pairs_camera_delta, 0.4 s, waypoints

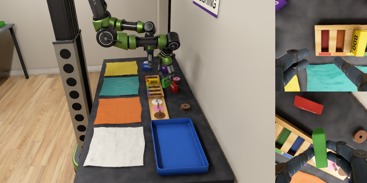R 169 -78 1325, 15 90 40, 68 20 -70, 17, tips 0 -18 145, 12 16 146, -12 15 146. L 87 -184 1526, 5 86 50, -6 51 -86, 45, tips 0 32 145, 12 -30 147, -12 -30 146. Base. Camera 737, -5 -86 -50

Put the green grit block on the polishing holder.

R: position x=-43 y=-21 z=+44 rotation rx=+8.8 ry=+21.0 rz=+17.5 grip=-14 thumb thumb_x=+0 thumb_y=+11 thumb_z=-4 index index_x=+0 index_y=-11 index_z=-5 middle middle_x=+0 middle_y=-12 middle_z=-5 | L: position x=-15 y=-51 z=+98 rotation rx=+0.5 ry=+6.2 rz=+3.7 grip=+1 thumb thumb_x=+0 thumb_y=+0 thumb_z=+0 index index_x=+0 index_y=-1 index_z=+0 middle middle_x=+0 middle_y=+0 middle_z=+0 | base forward=+0 left=+0 turn_left=+0.0
